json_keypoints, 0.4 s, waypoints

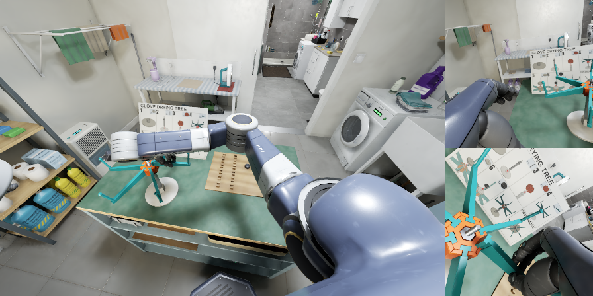R 549 -58 1079, -7 -23 -97, 88 -46 4, 4, tips 15 36 124, 23 55 125, 5 55 125, -10 43 56, -22 42 51. L 515 351 1168, 15 -58 -80, -92 21 -32, 96, tips 15 12 123, 21 -106 124, 4 -106 125, -13 -107 122, -28 -104 102. Base. Camera 106 -40 1532, 63 -36 -69, -50 -87 0
{"right": {"points": [558.2, -30.0, 1195.2, 538.5, -52.4, 1078.3, 560.1, -63.7, 1079.4], "thumb": [14.6, 35.7, 123.9], "index": [22.8, 54.9, 125.3], "middle": [5.3, 55.1, 125.1], "ring": [-9.7, 42.6, 56.0], "little": [-21.8, 41.8, 50.6]}, "left": {"points": [497.7, 420.7, 1264.3, 461.9, 363.2, 1149.5, 568.8, 338.4, 1187.2], "thumb": [15.0, 12.1, 123.1], "index": [21.1, -105.7, 124.2], "middle": [4.0, -106.3, 125.3], "ring": [-12.5, -106.9, 121.6], "little": [-28.1, -104.4, 102.2]}, "base": [0.0, 0.0, 0.000]}

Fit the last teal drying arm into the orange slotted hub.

{"right": {"points": [560.1, -25.9, 1177.3, 541.3, -52.7, 1061.4, 559.0, -62.0, 1062.4], "thumb": [18.0, 59.6, 114.2], "index": [21.2, 42.2, 120.4], "middle": [5.3, 43.6, 118.9], "ring": [-9.8, 42.9, 55.9], "little": [-21.0, 40.9, 51.3]}, "left": {"points": [497.4, 419.9, 1264.6, 461.9, 362.6, 1149.6, 568.7, 337.9, 1187.5]}, "base": [-0.1, -0.3, 0.000]}
